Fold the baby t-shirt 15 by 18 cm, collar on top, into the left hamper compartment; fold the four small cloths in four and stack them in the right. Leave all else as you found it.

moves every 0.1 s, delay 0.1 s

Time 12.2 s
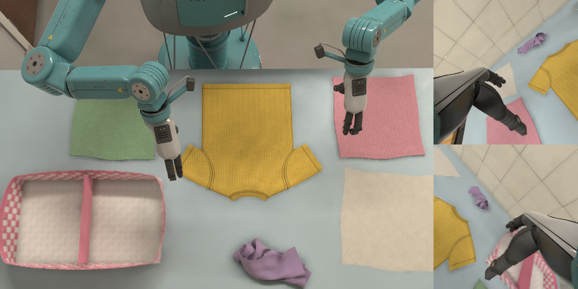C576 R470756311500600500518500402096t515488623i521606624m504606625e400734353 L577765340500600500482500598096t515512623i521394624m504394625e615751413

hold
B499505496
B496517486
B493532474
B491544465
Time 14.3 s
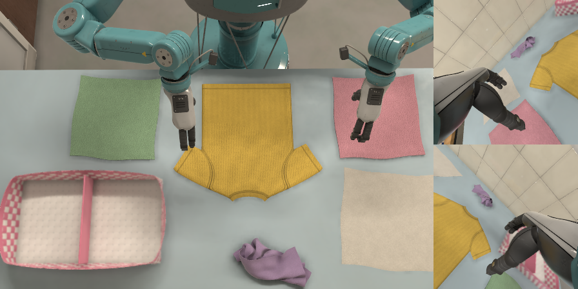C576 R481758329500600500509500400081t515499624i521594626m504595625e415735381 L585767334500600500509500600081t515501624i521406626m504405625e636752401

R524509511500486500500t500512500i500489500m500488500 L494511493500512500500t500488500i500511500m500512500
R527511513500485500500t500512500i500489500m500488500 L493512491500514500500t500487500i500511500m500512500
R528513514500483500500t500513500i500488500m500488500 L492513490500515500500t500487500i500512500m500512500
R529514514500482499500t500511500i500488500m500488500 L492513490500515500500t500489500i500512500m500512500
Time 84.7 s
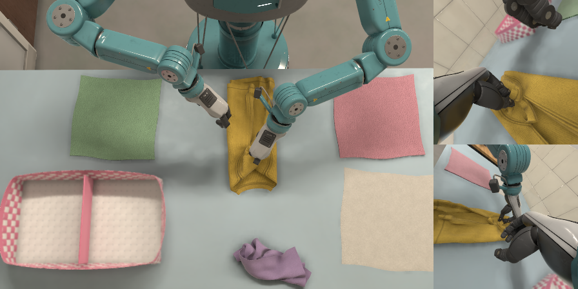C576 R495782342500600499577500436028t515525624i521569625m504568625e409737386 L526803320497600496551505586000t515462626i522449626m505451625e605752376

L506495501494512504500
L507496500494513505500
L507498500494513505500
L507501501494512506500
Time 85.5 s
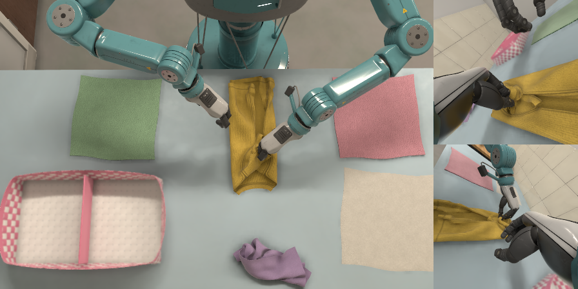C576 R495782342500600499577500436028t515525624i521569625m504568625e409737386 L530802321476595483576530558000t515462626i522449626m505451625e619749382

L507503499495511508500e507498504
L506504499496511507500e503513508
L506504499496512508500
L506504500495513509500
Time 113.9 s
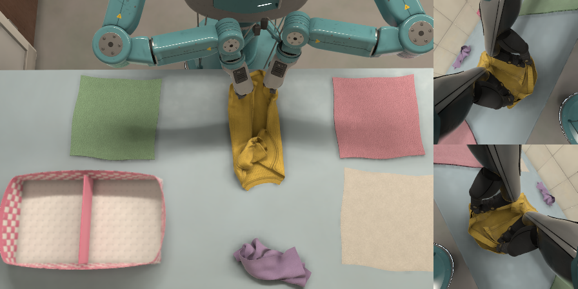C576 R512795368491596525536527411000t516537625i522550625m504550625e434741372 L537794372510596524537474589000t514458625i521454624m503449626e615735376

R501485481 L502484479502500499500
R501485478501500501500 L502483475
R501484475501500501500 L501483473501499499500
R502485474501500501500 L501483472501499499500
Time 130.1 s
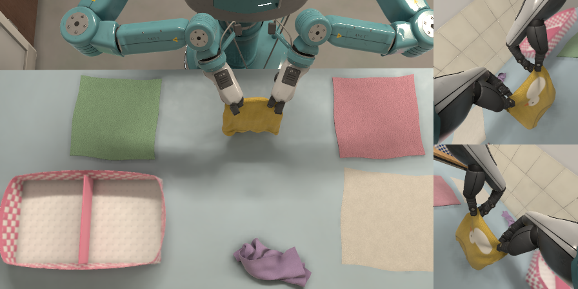C576 R508762345513599492537487408000t516538625i520552626m506552626e420732378 L533762345488599491531513594001t516463625i521446626m502448625e618736378

R497481508504502500500 L497481506504502501500
R498483508503501500500 L497483506504502500500
R498485507503501500500 L498485505503502500500
R498488506503501500500 L498487504502501500500
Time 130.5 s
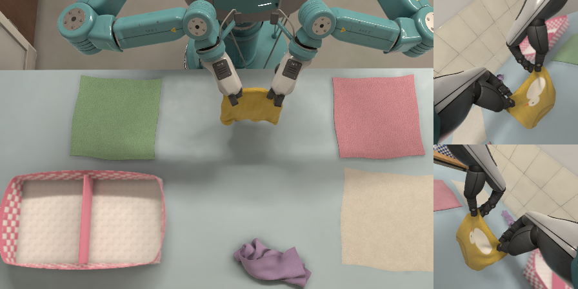C576 R507755348514599496535492407000t516538625i520552626m506552626e420728377 L532755348486599496533508594001t516463625i521446626m502448625e616732376

R499491504502501500500 L499491503502501500500
R499494502 L499494502
hold
R500499500
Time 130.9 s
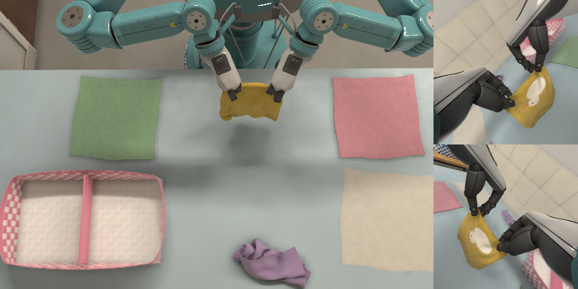C576 R506752349514599498534493406000t516538625i520552626m506552626e420726377 L531752349486599498534507594001t516463625i521446626m502448625e616730375

hold
hold
hold
hold
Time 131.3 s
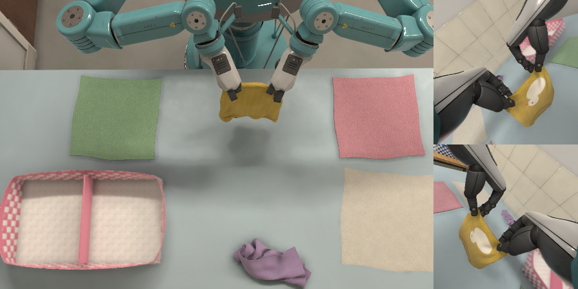C576 R506752349514599498534493406000t516538625i520552626m506552626e420726377 L531752349486599498534506594001t516463625i521446626m502448625e616730375

hold
hold
hold
hold
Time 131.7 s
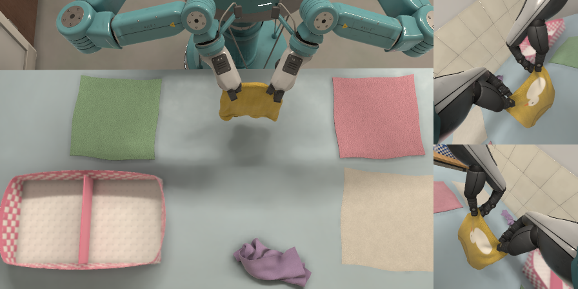C576 R506752349514599498534493406000t516538625i520552626m506552626e420726377 L531752349486599498534506594001t516463625i521446626m502448625e616730375

hold
hold
B502496500
B504487500
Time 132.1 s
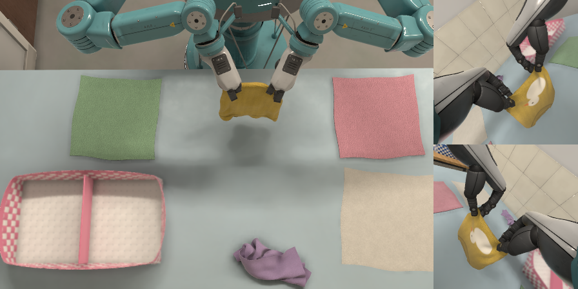C576 R506752349513599498534493406000t516538625i520552626m506552626e420726377 L531752349486599498534507594001t516463625i521446626m502448625e616730375

B508477500
B511467500
B514459499
B516453499
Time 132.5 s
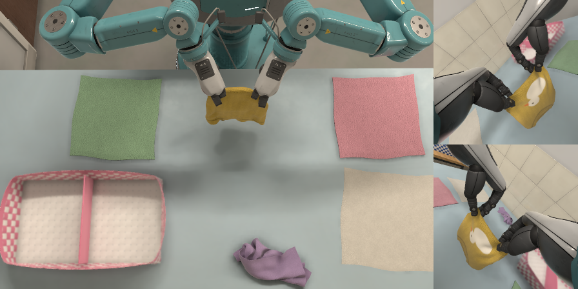C576 R495752345513599498534493406000t516538625i520552626m506552626e411726373 L520752345486599498534507594001t516463625i521446626m502448625e606730372

B518447500
B519443500
B520440499
B521439499
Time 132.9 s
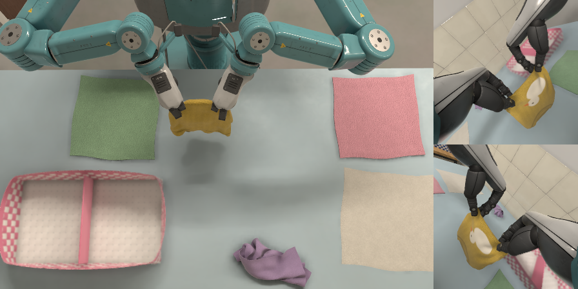C576 R470752337513599498534493406000t516538625i520552626m506552626e387726366 L495752337486599498534507594001t516463625i521446626m502448625e583730364

B521439500
B520441500
B519444499
B517449499
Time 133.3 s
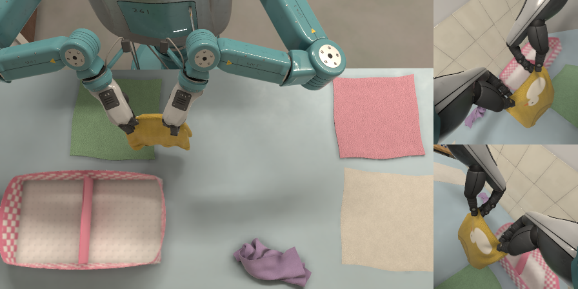C576 R442752328514599498533493406000t516538625i520552626m506552626e360726357 L467752328487599498534506594001t516463625i521446626m502448625e555730355

B515456500
B512464500
B509472500
B506481500
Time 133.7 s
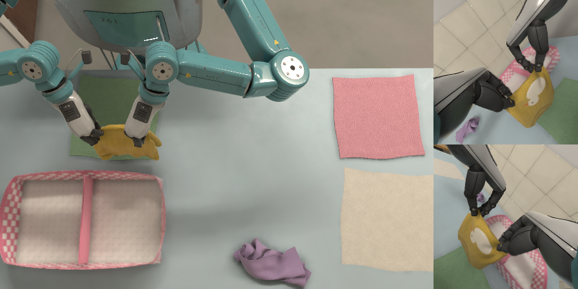C576 R423752322514599498533493406000t516538625i520552626m506552626e339726350 L448752322487599498535506594001t516463625i521446626m502448625e534730348

B504491500
hold
hold
hold
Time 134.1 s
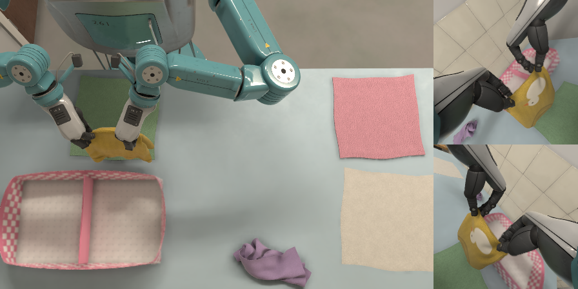C576 R420752321514599498533493406000t516538625i520552626m506552626e334726348 L445752320486599498535506594001t516463625i521446626m502448625e529730346

hold
hold
hold
hold
hold
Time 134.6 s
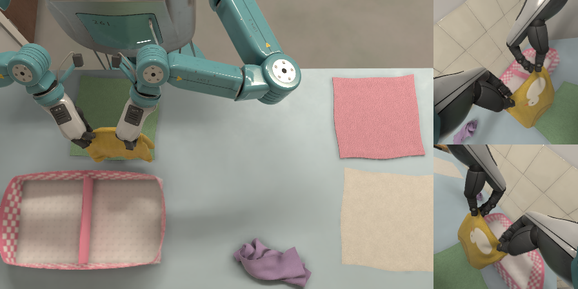C576 R420752321514599498533493406000t516538625i520552626m506552626e334726348 L445752320486599498535506594001t516463625i521446626m502448625e529730346

hold
R500501497 L500501497
R500502493 L500501493
R500503487 L500503487
R500504482501500500500 L500504482501500500500
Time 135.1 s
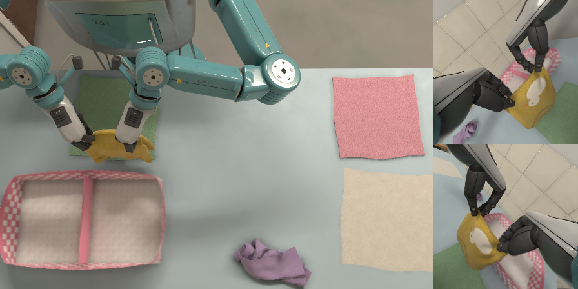C576 R420753318513599498533494406000t516538625i520552626m506552626e334727348 L445753317486599498535506594001t516463625i521446626m502448625e529731346

R500505477 L501505477
R500506474 L501506475
R500507473501500501500 L501507473501500499500
R500507472 L500507472
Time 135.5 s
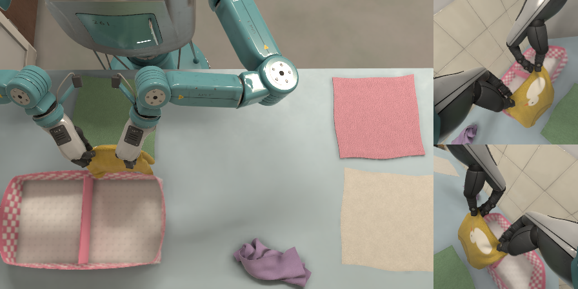C576 R420755309513599499533495406000t516538625i520552626m506552626e335728348 L445755309487599500535505594001t516463625i521446626m502448625e528732346

R500507473 L500508473
R500508475500500500500 L500508476501500500500
R500509477501500500500 L500508478
R500509478501500500500 L500509478
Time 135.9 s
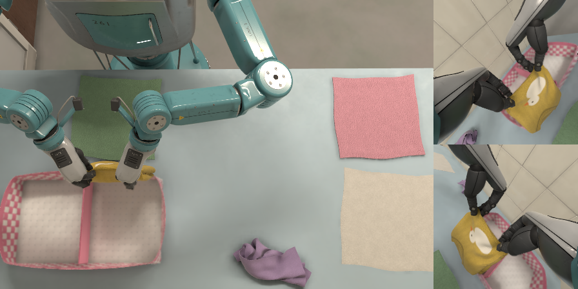C576 R420758298512599501534497406000t516538625i520552626m506552626e338730346 L445758298487599502535503594001t516463625i521446626m502448625e525733345

R500510479501500500500 L500511478501500500500
R500511479501500500500e507501497 L500512479
R500513479 L500513480501500499500
R500513480501500500500 L500513480
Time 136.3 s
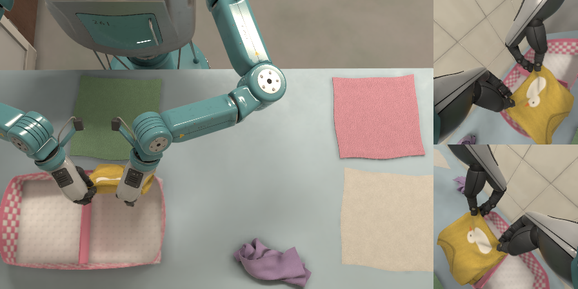C576 R420764287512599503534499406000t516538625i520552626m506552626e343731344 L445764287488599504535501594001t516463625i521446626m502448625e521735343

R500514481 L500513480e492501497
R500514481 L501513481500500500500
R500513481 L500513481
R500513482 L499514482
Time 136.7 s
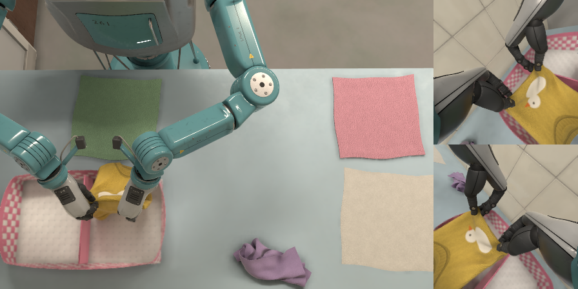C576 R420769279512599504534500406000t516538625i520552626m506552626e347733343 L445769279489599504535500594001t516463625i521446626m502448625e517736342

R500514483 L500514482500499500500
R500514483 L500514483
R500514483 L500514484
R500514484 L500514485
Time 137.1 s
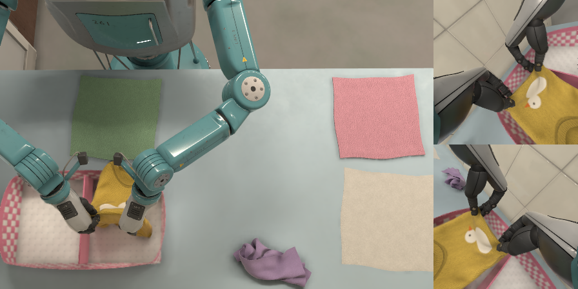C576 R419775272512599505534500406000t516538625i520552626m506552626e352736342 L444775272489599505535500594001t516463625i521446626m502448625e512738341

R500514486 L501514486
R500514487 L500514486
R500514487 L500514487
R500514487499500500500 L500514488499500500500
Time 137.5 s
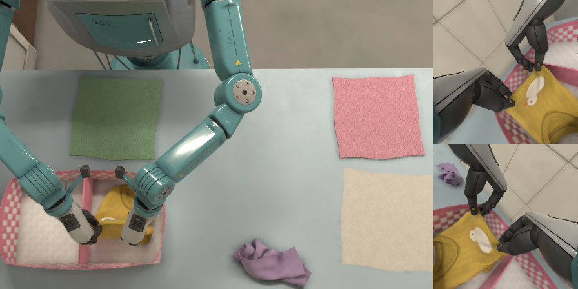C576 R419782266512599504534500406000t516538625i520552626m506552626e357738341 L444782266489599504535500594001t516463625i521446626m502448625e507740340

R500514488498500500500 L500514489498500501500
R501514489497500500500 L500514489497500501500
R500513490497501499500 L500513490497500501500
R500512492 L500512491
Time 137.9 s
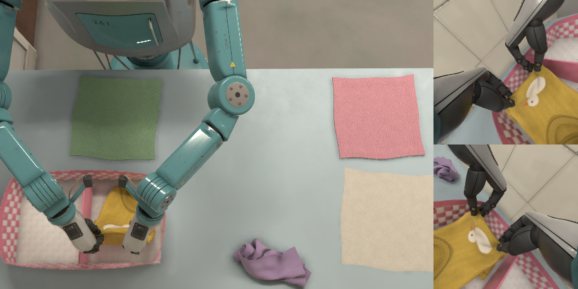C576 R420788261512599501534497406000t516538625i520552626m506552626e361741341 L444787261487599501535503594001t516463625i521446626m502448625e504743340

R499509494498500499500 L500509494498500500500
R500506496 L500506496
R500502498499500500500
hold
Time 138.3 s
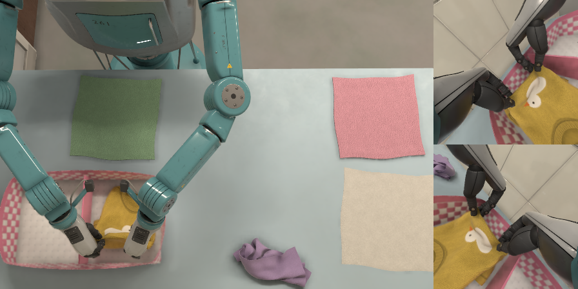C576 R419790259513599500534495406000t516538625i520552626m506552626e362742341 L444790259487599500535505594001t516463625i521446626m502448625e502744340

R500500500
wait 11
R500496501 L500497501
R500492503 L501492502
R500486505501500500500 L501486505501500500500
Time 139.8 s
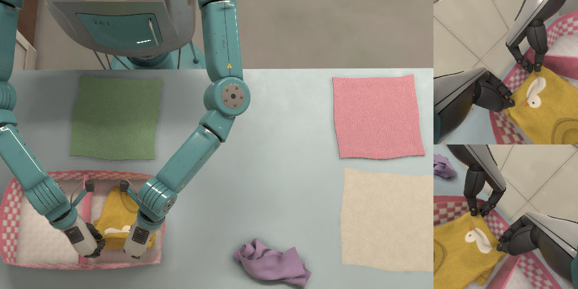C576 R419789259513599499534495406000t516538625i520552626m506552626e361741341 L444789259487599500535505594001t516463625i521446626m502448625e503743340

R500481507502500501500e493488498 L500481507502500500500
R500476509502500501500e492485498 L500476509502500500500e509487498
R500473510502500501500e491485499 L500472510502500500500
R499470511502500500500 L501470512502500499500
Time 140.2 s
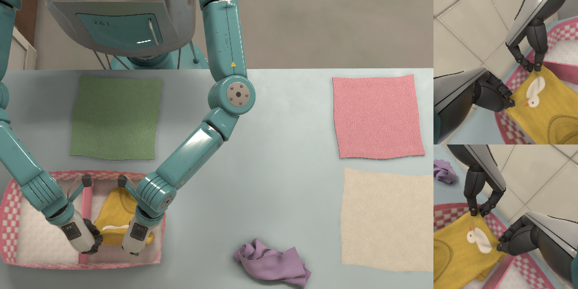C576 R420781262512599501534497406000t516538625i520552626m506552626e358736340 L445780262487599501535503594001t516463625i521446626m502448625e507738339

R500470512502500500500 L501470512
R500471513502500501500 L500471512
R500473513 L500473513502500500500
R500474513 L500474513
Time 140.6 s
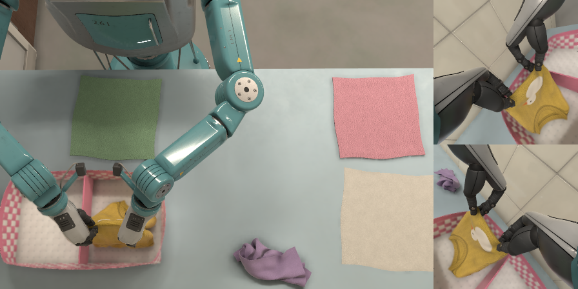C576 R419768268511599504534499406000t516538625i520552626m506552626e354731340 L445768268488599503535501594001t516463625i521446626m502448625e510734339

R500473513 L500474513
R500473514 L500473514
R500472515 L500471515
R500472515 L501472516e508484501
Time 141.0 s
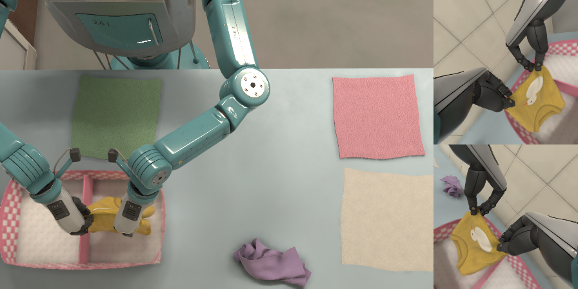C576 R420757274511599504534500406000t516538625i520552626m506552626e351726341 L445757274488599504535500594001t516463625i521446626m502448625e513729339

R500472516e493484502 L500473516
R500476518e492485503 L500476517
R499479518 L500479518
R500485518 L501485518
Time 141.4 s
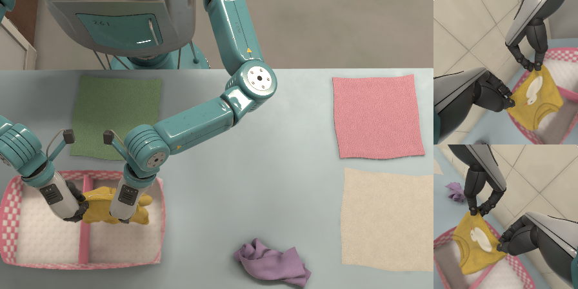C576 R419747280511599504534500406000t516538625i520552626m506552626e349721342 L445747280488599504534500594001t516463625i521446626m502448625e516724340

R500491519 L500490519
R500495520 L500495520
R500498522 L500498522500500500500
R500500524500500500500 L500500525
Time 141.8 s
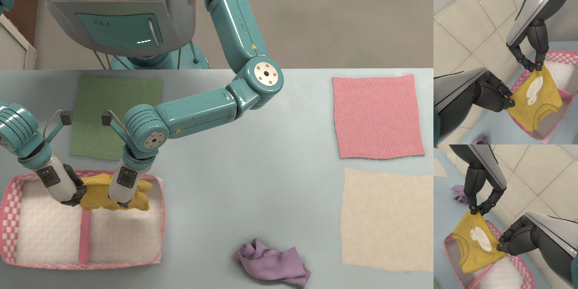C576 R419742288511599504534500406000t516538625i520552626m506552626e345719343 L445742288488599504534500594001t516463625i521446626m502448625e519722341

R500501526 L500501526500500500500
R500501527499500499500 L500501527499501500500
R499501528 L500501527
R500500526 L500500526499500500500
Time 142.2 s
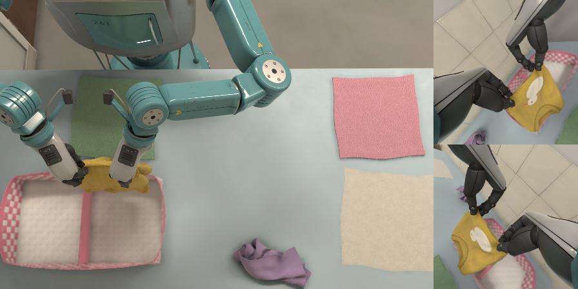C576 R420742300512599502533498406000t516538625i520552626m506552626e339721345 L445742300488599502535502594001t516463625i521446626m502448625e524724343

R500500524500499500500 L500500524
R500501520499499500500e492497504 L500501520500500501500
R500502517 L500502516500500501500
R500505513500500500500 L500506513
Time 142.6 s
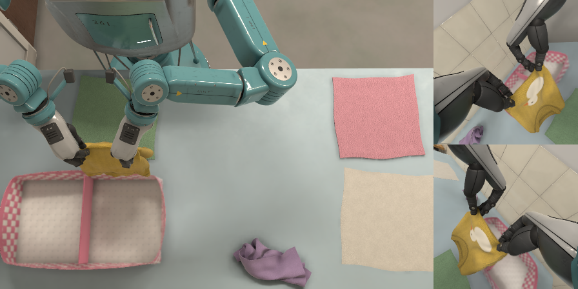C576 R420742309513599501534496406000t516538625i520552626m506552626e337720347 L445742309487599501535504594001t516463625i521446626m502448625e526725344

R500510510500500500500 L500510510499500500500
R500516508 L500516509e505506503
R500519508499500499500 L500519508e506507504
R500517506 L500516505
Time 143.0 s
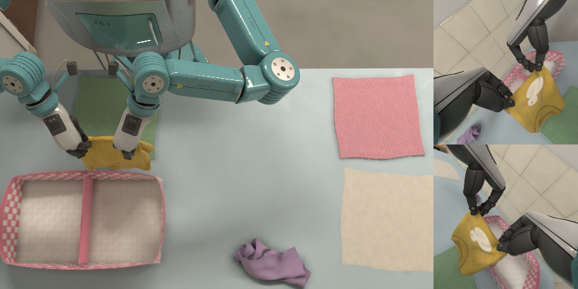C576 R420747314513599500534496406000t516538625i520552626m506552626e335723348 L445748314487599500534505594001t516463625i521446626m502448625e529727346

R500512504 L500512504
R500507502 L500507502
hold
hold
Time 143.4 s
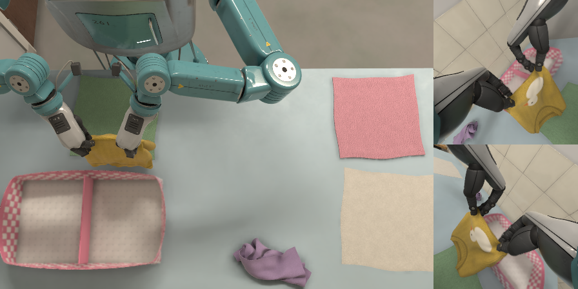C576 R420752316514599499534495406000t516538625i520552626m506552626e334725348 L445752316486599500534505594001t516463625i521446626m502448625e530729346

hold
hold
L500500500499500500500
hold
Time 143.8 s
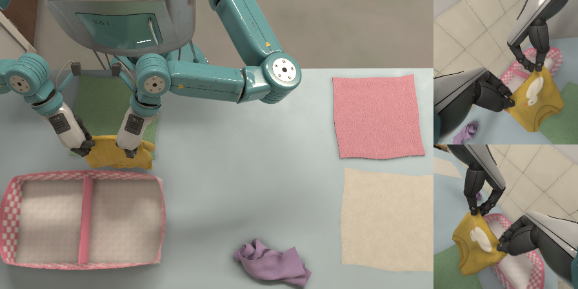C576 R420752316514599499534495406000t516538625i520552626m506552626e334725348 L445752316487599500534505594001t516463625i521446626m502448625e530729346

hold
hold
hold
hold
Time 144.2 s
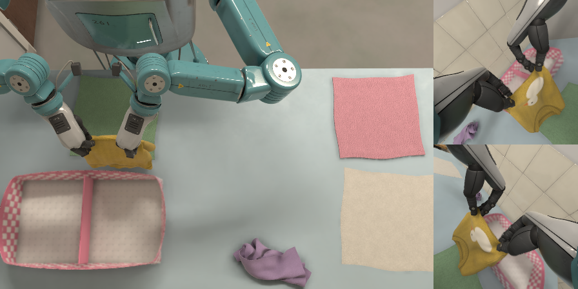C576 R420752316514599499534495406000t516538625i520552626m506552626e334725348 L445752316486599499534506594001t516463625i521446626m502448625e530729346

hold
hold
hold
hold
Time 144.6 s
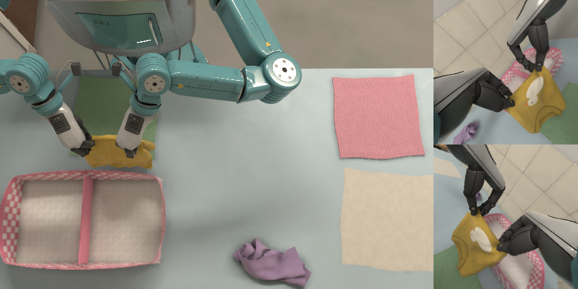C576 R420752316514599499534495406000t516538625i520552626m506552626e334725348 L445752316486599499534506594001t516463625i521446626m502448625e530729346

hold
hold
hold
hold
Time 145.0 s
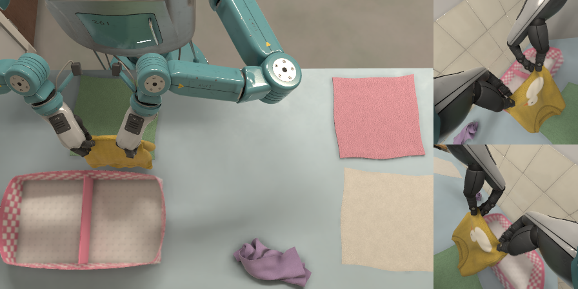C576 R420752316514599499534495406000t516538625i520552626m506552626e334725348 L445752316486599499534506594001t516463625i521446626m502448625e530729346

hold
R499502495 L500502496
R499505490 L500505490
R500509483 L500509483
R501511477500500501500 L500511477
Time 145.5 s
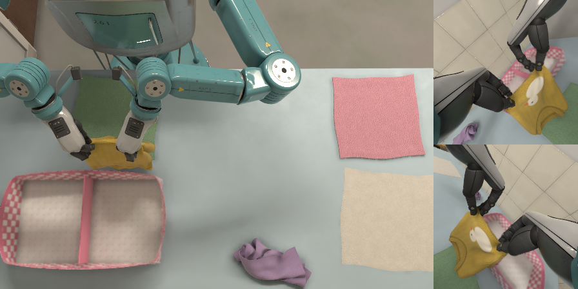C576 R420754312514599499534495406000t516538625i520552626m506552626e335727348 L445754312487599499535506594001t516463625i521446626m502448625e529731346

R501513473 L500513473501500500500
R501514471 L500515471
R500516472501500500500 L500515472
R499516475 L500515475500500499500
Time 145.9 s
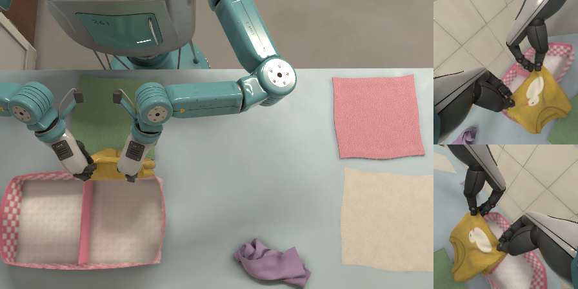C576 R420760300512599501534496406000t516538625i520552626m506552626e338730347 L445760300487599500535504594001t516463625i521446626m502448625e527734346

R500514478 L500515478
R500514480500500500500 L500514480
R500514481501501501500 L500514481501500500500
R500514482 L500514482
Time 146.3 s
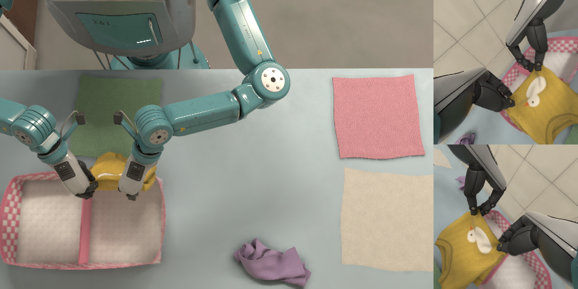C576 R420766291512599502534498406000t516538625i520552626m506552626e341733345 L445766291488599502535503594001t516463625i521446626m502448625e524736344

R500515483501500500500e507502497 L500515483501500500500
R500516484 L499515484501500500500
R500515484500500500500 L500516485501500499500
R500517486 L500517486e494503498
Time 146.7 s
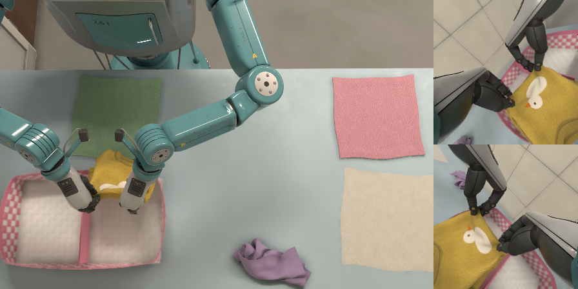C576 R419773284511599504534499406000t516538625i520552626m506552626e344734344 L445773284488599504535501594001t516463625i521446626m502448625e520739343

R500518488500500500500 L500518487500500500500
R500519489 L500519489
R500520490 L500521490
R500521491 L500521491
